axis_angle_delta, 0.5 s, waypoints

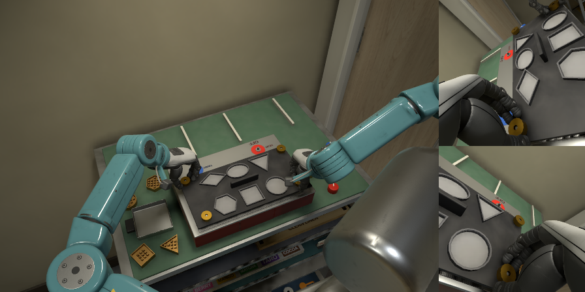R 469 -75 933, 0 0 -100, 96 -29 0, 25, tips 15 26 124, 24 66 125, 6 66 125. L 590 202 934, -1 1 -100, -44 90 1, 26, tips 15 -26 125, 24 -67 125, 7 -67 125. Base. Camera 14 309 1683, 64 -23 -73, -37 -93 -3

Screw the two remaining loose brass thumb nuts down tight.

right position: -0.1 -0.1 -0.1; rotation: -0.01 0.00 1.00 51.3; gripper: 2.7; thumb: -0.1 0.0 0.0; index: 0.0 0.2 0.0; middle: 0.0 0.2 0.0
left position: 0.0 -0.1 0.0; rotation: 0.00 0.00 1.00 50.2; gripper: 2.8; thumb: 0.0 0.1 0.0; index: 0.0 -0.1 0.0; middle: 0.0 -0.2 0.0
base: 0.0 0.0 0.0
